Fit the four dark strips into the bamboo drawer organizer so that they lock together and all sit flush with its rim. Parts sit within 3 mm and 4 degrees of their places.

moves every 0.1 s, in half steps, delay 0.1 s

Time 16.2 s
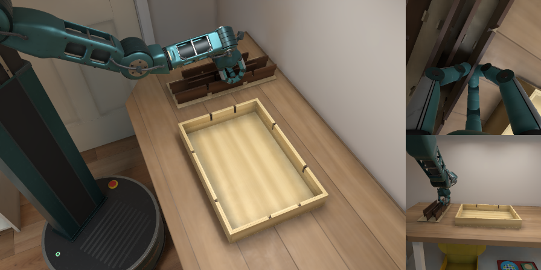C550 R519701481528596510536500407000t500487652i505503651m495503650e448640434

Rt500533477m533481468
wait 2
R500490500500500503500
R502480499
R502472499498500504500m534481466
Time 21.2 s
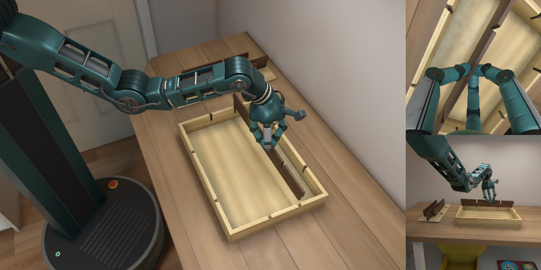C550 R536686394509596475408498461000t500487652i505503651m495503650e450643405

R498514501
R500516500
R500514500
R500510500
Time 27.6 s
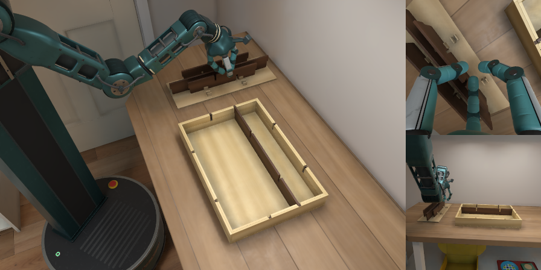C550 R511687479523597504433519428019t500482653i516509653m485509652e431655433

R480526551506486492500
R491518526506492495500
R496508508
R500502500
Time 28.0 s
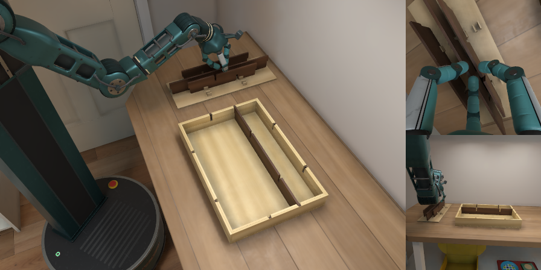C550 R508691489527596510440525424019t500482653i516509653m485509652e427657435

hold
hold
hold
R500514500
R500528500497500500500
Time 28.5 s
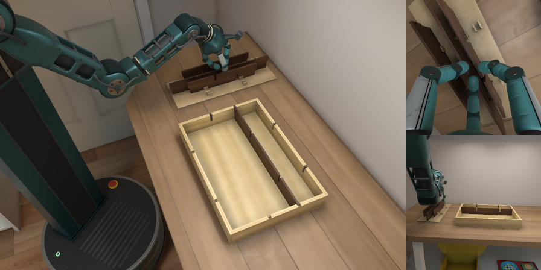C550 R508692489527596511440526424019t500482653i516509653m485509652e427657435

R499528498
R500518500
R500512500
R500512500
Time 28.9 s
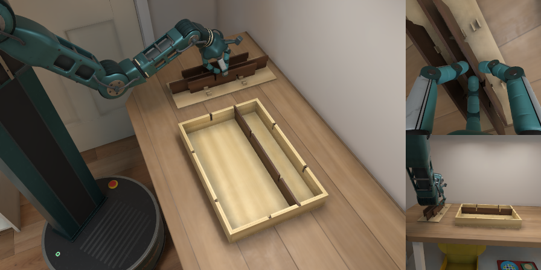C550 R508697489527596509440525424019t500482653i516509653m485509652e427658435

R499512498
R499512498
R500512500
R500510500
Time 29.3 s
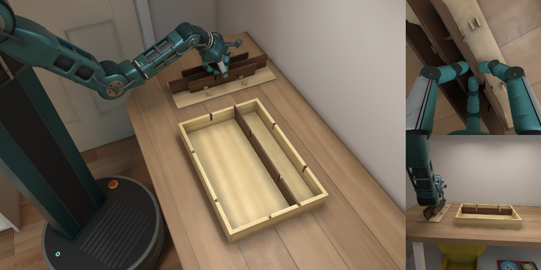C550 R508700489527596510440525424019t500482653i516509653m485509652e426658435

R500506500
hold
hold
Rt500503500i497499500m502499500
R500500500t500505500i496497500m504498500
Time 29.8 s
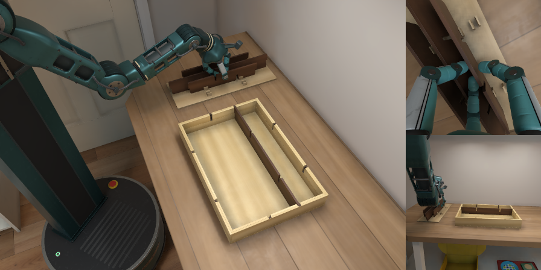C550 R508701489527596510440525424019t500482653i516509653m485509652e426658435

Rt500505500
Rt500505500i495497500m504497500
Rt500505500i495497500m505497500
Rt500500499i500500499
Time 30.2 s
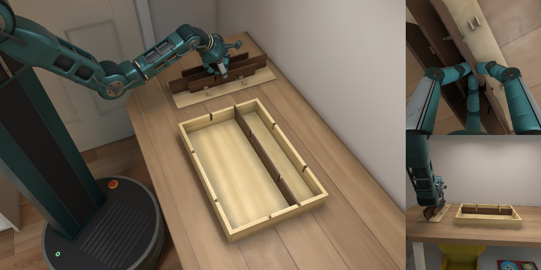C550 R508701489527596510440525424010t500487653i512507653m488507653e426658435

Rt500499499i500500499m506497499
Rm506496499
Rt500501500i497498499m503498499
Rt500513493i482489489m516490488
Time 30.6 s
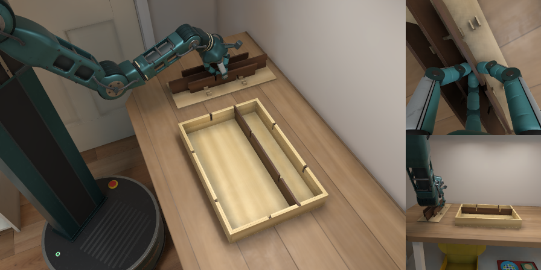C550 R508701489527596510440525424009t500487652i513508653m492505654e426658435

Rt500524485i468482475m529483474
Rt500529479i461477463m536479462
Rt500525482m535480465
Ri462478464m535480464
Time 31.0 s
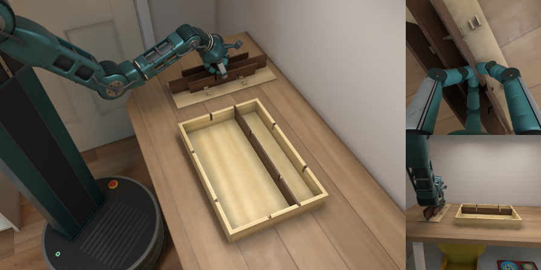C550 R508701489527596510440525424000t500495649i512507652m494503651e426658435

hold
hold
R500490497
R500480497
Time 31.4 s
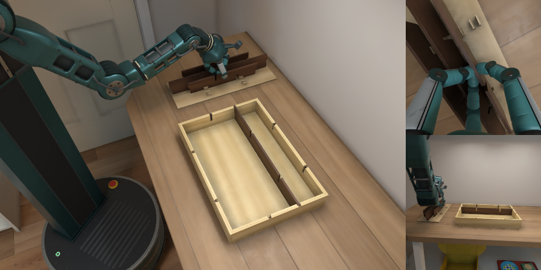C550 R508700489527596510440525424000t500495649i512507652m494503651e426658435

R502472499
R500468500
R500458500
R498450501
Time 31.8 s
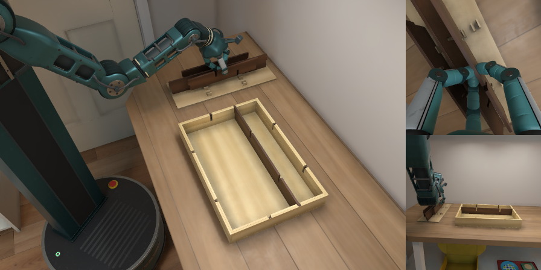C550 R508693488527596510440525424000t500495649i512507652m494503651e427657435

R500444500
R500448500
R500468500
hold
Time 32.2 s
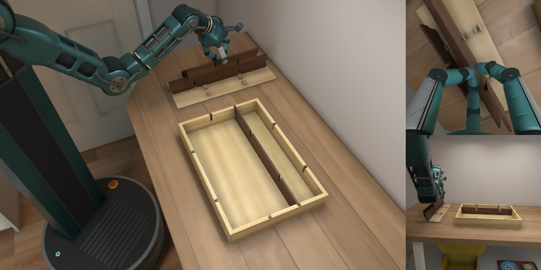C550 R508683489528596510440525424000t500495649i511507652m494503651e429656436

hold
hold
R505498472
R514496442
R519496414500500503500
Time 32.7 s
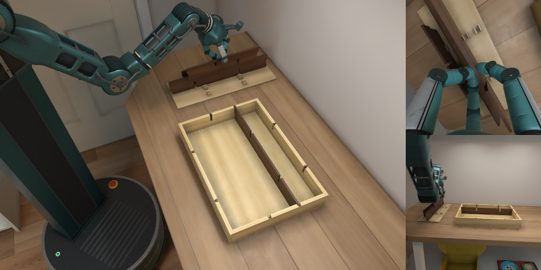C550 R509683485527596509440525424000t500495649i511507652m494503651e429656434

R520496400
R522498395498500501500
R522498395497500500500i462478465
R523496394
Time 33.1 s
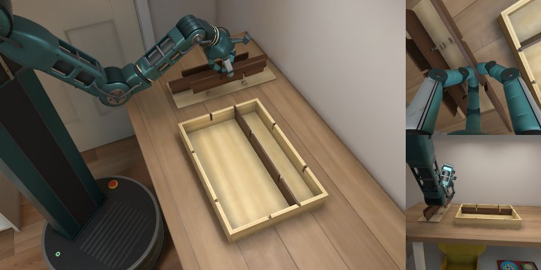C550 R513682464527596509440524423000t500495649i511507652m494503651e431658424

R523498394
R522498393497500500500
R520498394
R520494394
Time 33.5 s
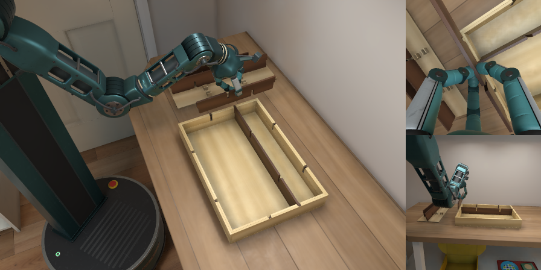C550 R518682441527596508440523423000t500495649i511507652m494503651e433658414

R520496394
R519496392497500500500
R519496392
R520498394499498498500
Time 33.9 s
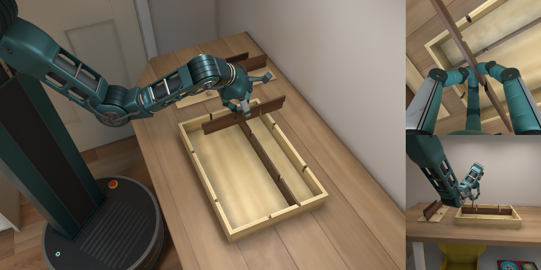C550 R522681418527596507441522423000t500495649i511507652m494503651e436656403

R522498395
R520498394500498500500
R520498394499498498500
R518502394
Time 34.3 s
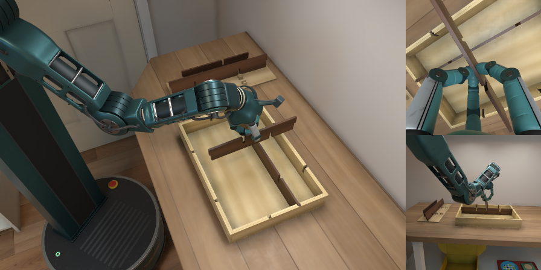C550 R526681398527596507442523422000t500495649i511507652m494503651e440652395

R516506398496500498500
R513518419
R509528445496500498500
R504522473
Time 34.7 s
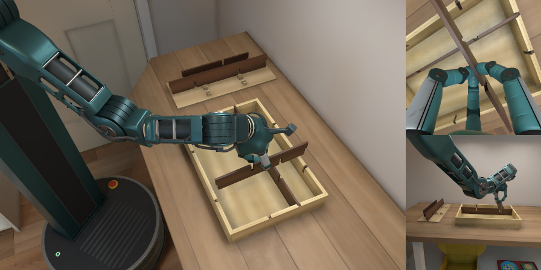C550 R530684375528596506442522421000t500495649i511507652m494503651e444645383

R501506492
hold
hold
R500506500498504501500
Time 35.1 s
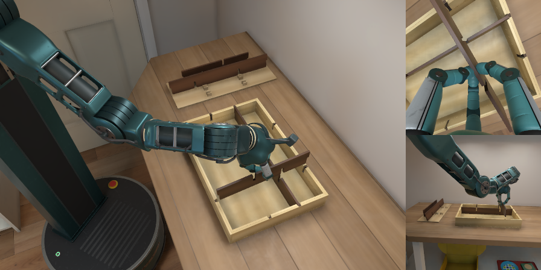C550 R530685373529596505442521421000t500495649i511507652m494503651e443645383

R500514500500506503500
R498516501
R498514501500502500500
R500514500
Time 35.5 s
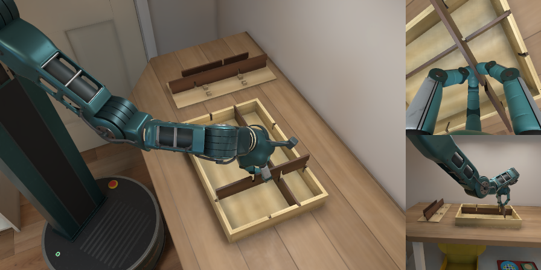C550 R530688373528596504440520423000t500495649i511507652m494503651e443645383

R500514500
R500508500
hold
hold
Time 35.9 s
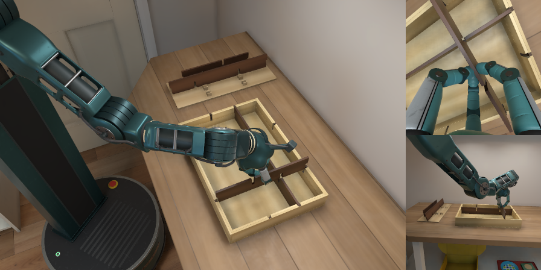C550 R530691373528596503440520423000t500495649i511507652m494503651e443646384

R501510502498500501500
R501520502498500504500
R501522502
R502520499
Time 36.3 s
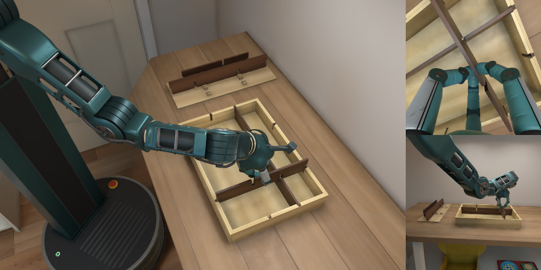C550 R530693373526596503439519423000t500495649i511507652m494503651e444645384

R502516499
R503508500
R498502501
R496502501
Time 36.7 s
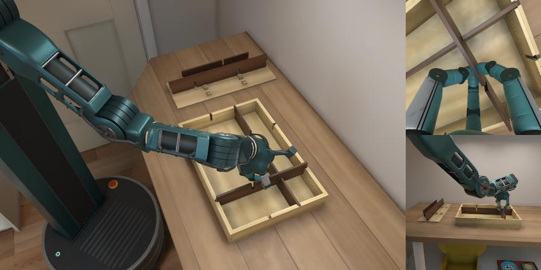C550 R530696373526596503439519423000t500495649i511507652m494503651e444645384

R498504501
R503504500
hold
hold
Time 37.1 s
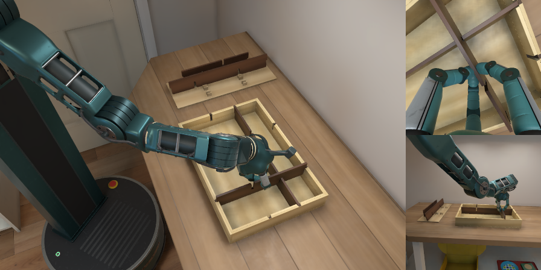C550 R530697373526597503439519423000t500495649i511507652m494503651e443645384

hold
hold
R500508500
R500516500
R500520500
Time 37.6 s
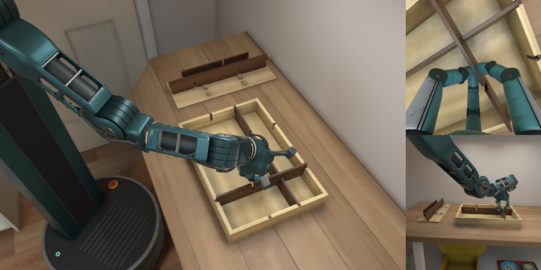C550 R530698373526596503439519423000t500495649i511507652m494503651e443645384

R500518500
R500512500
R500508500
hold
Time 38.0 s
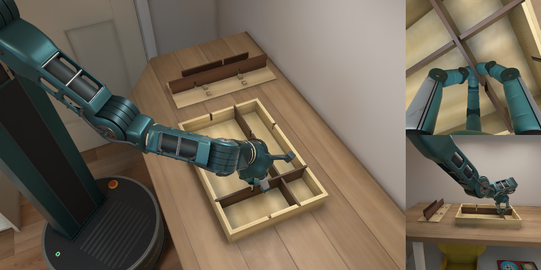C550 R530701373526596503439519423000t500495649i511507652m494503651e444645384

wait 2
Rt500520485i465480469m531482469
Rt500507495i479488485m516491486
Rt500491502i498499497m496502498
Rt500485504i506503500m488507501
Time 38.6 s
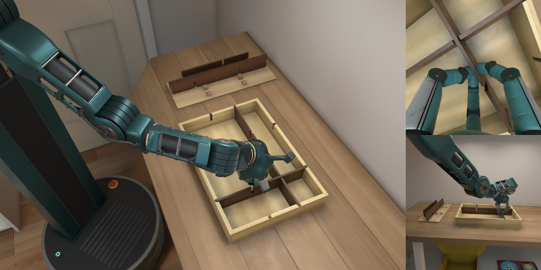C550 R530702373526596503439519423002t500493648i512507652m494504650e444645384

Rt500484504i507504500
Rt500489503i506504501m489506503
Rt500497501i503502501m496502501
Rt500501500i500500501
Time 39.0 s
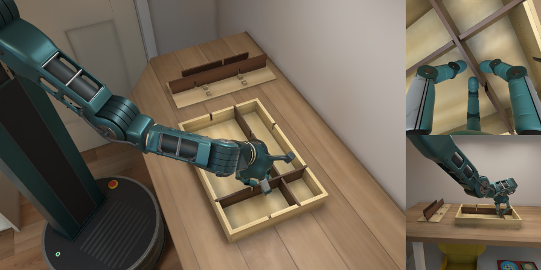C550 R530702373526596503439519423026t500478653i518511652m482510652e444645384

R500500500
Ri499499500
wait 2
R500476500
R500450500500498500500
R500440506500494503500
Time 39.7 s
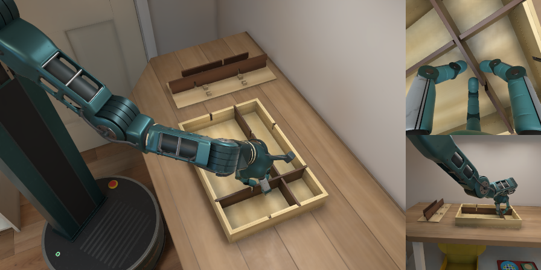C550 R530698373526596503440519422025t500479653i518510653m482510652e444645384

R497442518498488504500
R493454550496478508500
R487468584496472511500
R486482601495472510500
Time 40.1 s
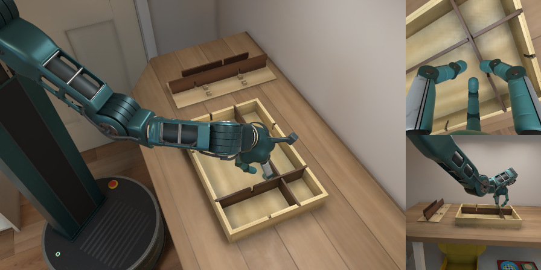C550 R529687381522597504449515415025t500479653i518510653m482510652e446644387

R482492606496476508500
R481496605498478507500
R481496605498478507500
R482498606500476506500
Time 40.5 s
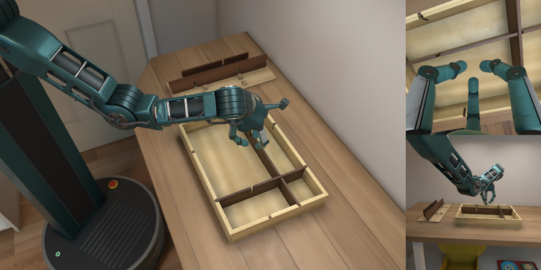C550 R525685403516599504464510407025t500479653i518510653m482510652e447646398

R481500608500478506500
R480498606498480504500
R480498606498480504500
R480500606498478504500
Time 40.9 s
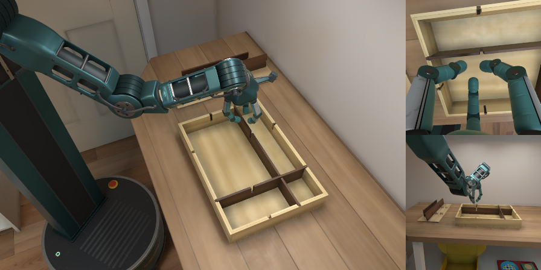C550 R521685426512599505479507402025t500479653i518510653m482510652e447647409

R478500605498478501500
R478498605498480501500
R477500606498482501500
R477500606500480500500
